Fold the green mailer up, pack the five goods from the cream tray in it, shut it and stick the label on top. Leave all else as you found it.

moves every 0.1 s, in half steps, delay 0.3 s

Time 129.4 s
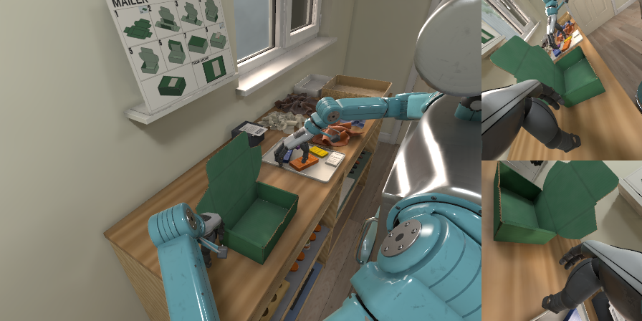C536 R541646448498599511400498495069t515505624i521589625m504589625e637601455 L477639351501600500477500403066t515494624i521413626m504413626e494615267

R536514553494560502500
R535516556494560502500
R536518558495560503500
R537518559497560502500
R536526553497554502500
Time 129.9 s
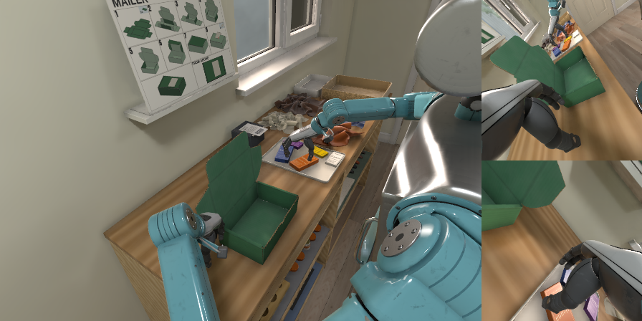C536 R550648461501600505412498547069t515505624i521589625m504589625e643600453 L477639351500600500477500403066t515494624i521413626m504413626e494615268

R530542545497546502500
R519542530498532501500
R509522516500516500500
R502506503500504500500
hold
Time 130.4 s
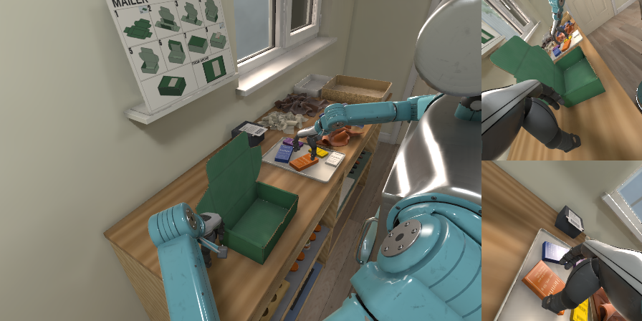C536 R558656474499600500443499582069t515505624i521589625m504589625e646602451 L477639351500600500477500403066t515494624i521413626m504413626e494615268

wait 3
L502500499
R502498499 L502498499
L502498499
hold
hold
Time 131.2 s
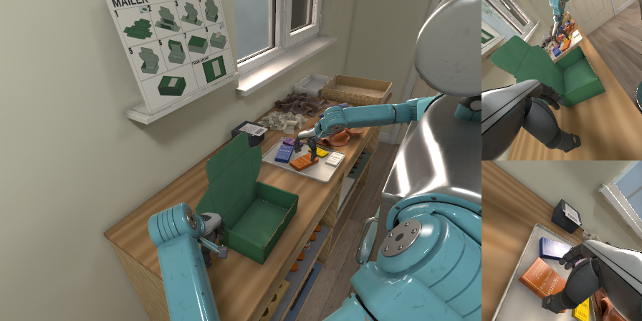C536 R559657475499600501446499584069t515505624i521589625m504589625e646604451 L477639351500600499477500403066t515494624i521413626m504413626e494615267

R501516504500502500500
R501532509500504500500
R500544507500504500500
R500542503
R500528500
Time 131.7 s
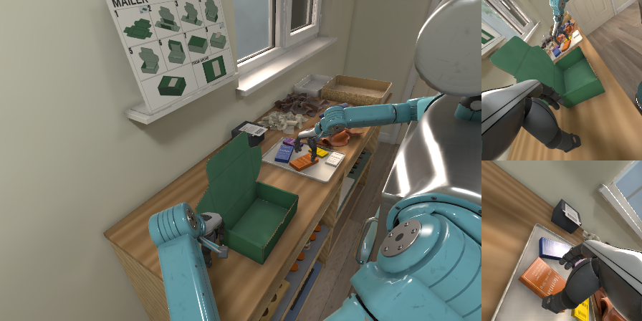C536 R559658476499600501447499585069t515505624i521589625m504589625e646604450 L477639351500600500477500403066t515494624i521413626m504413626e494615267

hold
hold
hold
Rt500506500i500494500m500494500
Rt500511500i500489500m500489500
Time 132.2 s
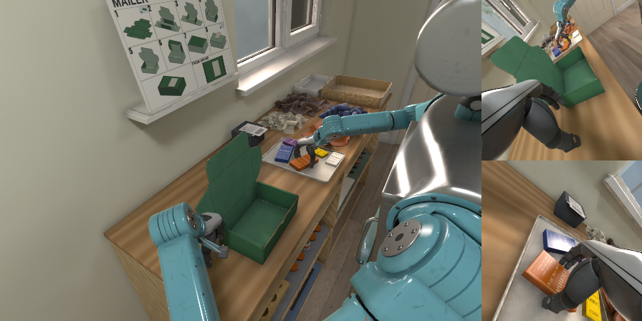C536 R559666477499600501448499586069t515505624i521589625m504589625e645608449 L477639351500600499477500403066t515494624i521413626m504413626e494615267

Rt500505500i500497500m500499500
R501496502t501514499i500492500m500496500
R501474502t501524497i500487499m500494499
R498450497499498498500t502529494i499481497m501490498
R484432474499488498500m501490498
R469430453500476500500t502528494i499479496m500488498
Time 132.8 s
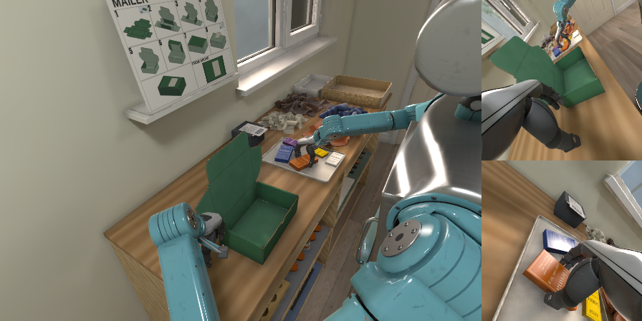C536 R559666477499600501448499586056t515512624i521583625m504584625e645608449 L477639351500600499477500403066t515494624i521413626m504413626e494615267

R459440439500460500500t502527494i500480497
R457456433500448500500t501525495i500481497m500490498
R456466431500442500500t501523496i500484498m500491499
R456470431498440501500t501521496i500486498m501492499
R457478433498440501500t501519497i500488499m500493499
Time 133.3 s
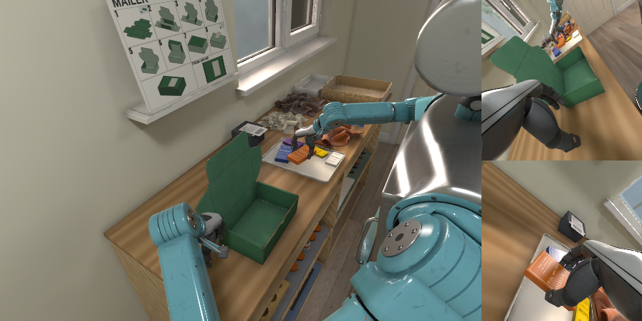C536 R554651469500600501435499576051t515515624i521581625m504581625e644604451 L477639351500600499477500403066t515494624i521413626m504413626e494615267

R459486436500442500500t501517497
R459490439500442500500t501516498m500494499
R459492439500440500500
R457490437498440501500t501518498
R459490439498442501500t501519497i499487498m500493499
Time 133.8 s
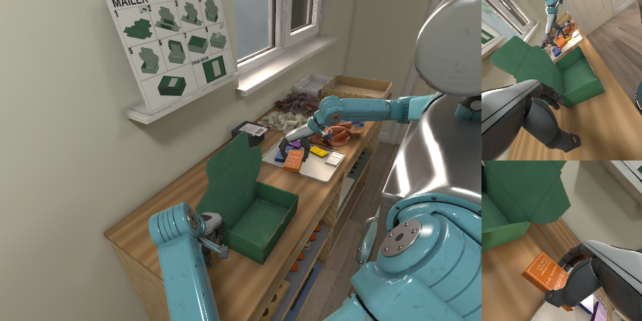C536 R543644451500600501405499532052t515514624i521581625m504581625e638604453 L477639351500600499477500403066t515494624i521413626m504413626e494615267

R460492438500442500500t501521497
R460494438500440500500
R459496439500440500500
R459498439500442500500
R459500436500442500500
